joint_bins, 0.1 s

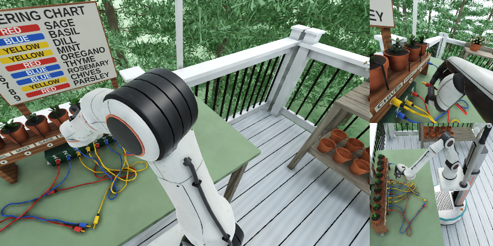R joints -23 16 114 -85 74 133, 641 24 141, 45 -14 -88, 8 -98 19, 0, tips 24 52 154, 26 79 156, 9 64 89, -14 61 79, -31 59 72. Torso joints 471. Base. Head -33 44. Camera 10 113 721, 61 -39 -69, -54 -84 0

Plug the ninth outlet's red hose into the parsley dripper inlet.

128 132 124 127 131 128 0 129 128 128 128 128 128 128 128 128 128 128 128 128 128 128 128 128 128 128 128 128
